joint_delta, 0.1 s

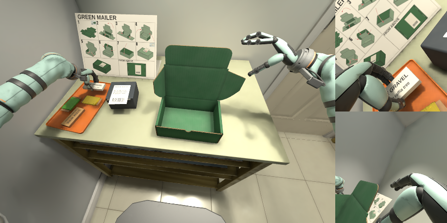R joints 45 48 -7 87 145 -64 -22, 572 -182 1088, 10 86 -49, 46 40 79, 81, tips 12 -11 103, 18 86 105, 3 89 105. L joints 52 67 -39 72 85 -61 30, 631 440 871, 0 0 -100, -100 1 0, 37, tips 13 -15 104, 18 -64 105, 4 -65 105. Torso joints 212. Base. Head 7 43. Camera 160 11 1327, 60 9 -79, 12 -99 -2

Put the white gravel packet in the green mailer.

R499501501501500500500500t500500500i500503499m500499500 L509523508541532469501485t501489499i500508499m500504499 B500500500
